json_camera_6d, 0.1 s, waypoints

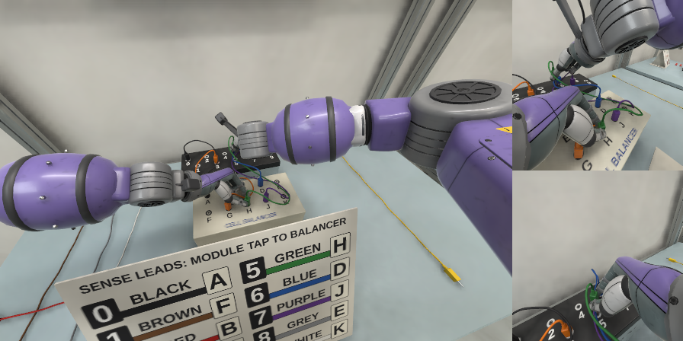R -68 -78 573, -56 30 78, 51 -62 60, 0, tips 15 36 125, 16 58 126, 7 45 63, -10 43 55. L -30 77 464, 62 66 43, -27 69 -67, 0, tips 16 -37 124, 16 -58 127, 6 -45 63, -10 -43 56. Base. Head 0 46. Camera 511, 0 -70 -72
{"right": {"position": [-0.068, -0.078, 0.573], "rotation": [-0.660, -0.727, -0.190, 0.506, -0.617, 0.603], "gripper": 0.000, "thumb": [0.015, 0.036, 0.125], "index": [0.016, 0.058, 0.126], "middle": [0.007, 0.045, 0.063], "ring": [-0.010, 0.043, 0.055]}, "left": {"position": [-0.030, 0.077, 0.464], "rotation": [0.738, -0.301, -0.604, -0.268, 0.691, -0.671], "gripper": 0.000, "thumb": [0.016, -0.037, 0.124], "index": [0.016, -0.058, 0.127], "middle": [0.006, -0.045, 0.063], "ring": [-0.010, -0.043, 0.056]}, "base": [0.000, 0.000, 0.000], "head": [0.001, 0.799]}

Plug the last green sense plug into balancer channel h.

{"right": {"position": [-0.068, -0.078, 0.573], "rotation": [-0.664, -0.721, -0.197, 0.496, -0.622, 0.605], "gripper": 0.000, "thumb": [0.019, 0.056, 0.118], "index": [0.019, 0.038, 0.118], "middle": [0.007, 0.045, 0.063], "ring": [-0.010, 0.042, 0.056]}, "left": {"position": [-0.032, 0.079, 0.466], "rotation": [0.742, -0.302, -0.598, -0.266, 0.686, -0.677], "gripper": 0.000, "thumb": [0.018, -0.064, 0.112], "index": [0.021, -0.027, 0.111], "middle": [0.006, -0.045, 0.063], "ring": [-0.010, -0.043, 0.056]}, "base": [0.000, -0.001, 0.001], "head": [0.001, 0.799]}
